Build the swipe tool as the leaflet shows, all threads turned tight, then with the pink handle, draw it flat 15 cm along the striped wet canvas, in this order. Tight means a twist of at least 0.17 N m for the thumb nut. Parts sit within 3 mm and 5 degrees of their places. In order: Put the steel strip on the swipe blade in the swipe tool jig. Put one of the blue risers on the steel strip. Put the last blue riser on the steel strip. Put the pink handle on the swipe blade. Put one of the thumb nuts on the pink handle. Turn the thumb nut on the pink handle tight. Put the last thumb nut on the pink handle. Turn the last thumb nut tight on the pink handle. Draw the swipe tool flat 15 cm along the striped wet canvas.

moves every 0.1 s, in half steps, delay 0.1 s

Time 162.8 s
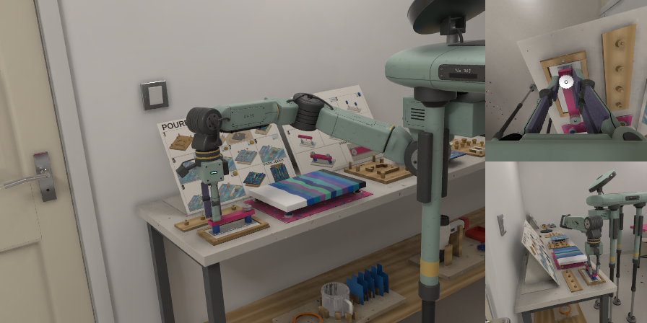C516 R471619554500600500471500596023e541568610

R499500498500508500500
R500500500500510500500
R500500500500510500500
R500500500500508500500
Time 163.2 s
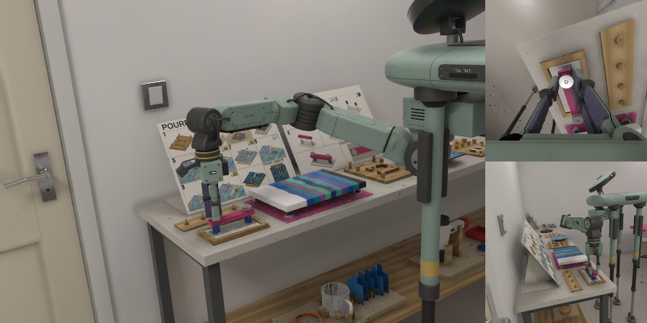C516 R471619554500600500476500597023e541568610

R499500498500508500500
R499500498500510500500
R499500498500510500500
R500500500500508500500
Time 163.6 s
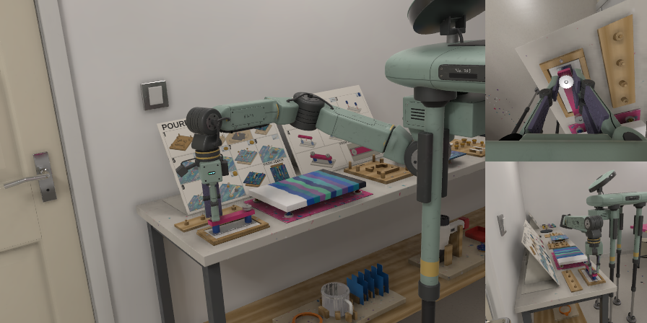C516 R471619554500600500482500598023e541567610

R500500500500508500500
R500500500500510500500
R500500500500510500500
R499500498500510500500
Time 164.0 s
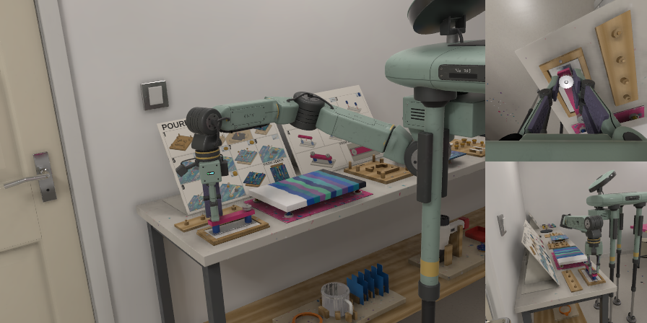C516 R471619554500600500487500599023e541567610

R499500498500510500500
R500500500500498500500
hold
R501500502500496500500
